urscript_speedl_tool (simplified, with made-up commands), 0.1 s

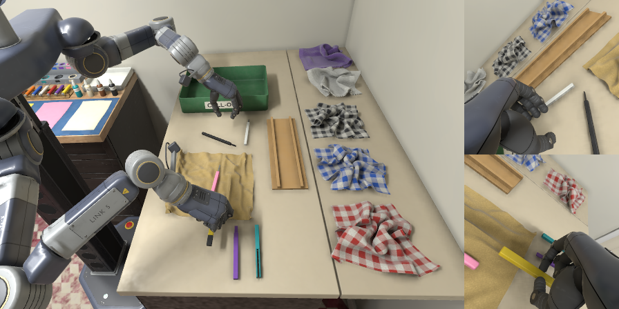R -85 607 391, 0 100 1, 100 0 -9, 2, tips 18 34 107, 19 56 108, 7 45 63, -10 43 56, -22 42 51. L -59 564 777, -1 100 0, -98 -1 18, 31, tips 15 -24 125, 21 -69 125, 4 -70 125, -12 -70 121, -28 -72 109. Base. Camera 641, -5 70 72, 100 7 0

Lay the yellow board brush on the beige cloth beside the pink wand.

right: speedl(in_tool([0.156, -0.012, -0.004, -0.01, -0.04, 0.19]), a=5)
right: rq_move(255)
right: set_thumb([0.000, 0.000, 0.000])
right: set_index([0.000, 0.000, 0.000])
right: set_middle([0.000, 0.000, 0.000])
right: set_ring([0.000, 0.000, 0.000])
right: set_little([0.000, 0.000, 0.000])
left: speedl(in_tool([0.000, 0.000, 0.000, 0.00, 0.00, 0.00]), a=5)
left: rq_move(173)
left: set_thumb([0.000, 0.000, 0.000])
left: set_index([0.000, 0.000, 0.000])
left: set_middle([0.000, 0.000, 0.000])
left: set_ring([0.000, 0.000, 0.000])
left: set_little([0.000, 0.000, 0.000])
set_base([0.000, 0.000, 0.00])
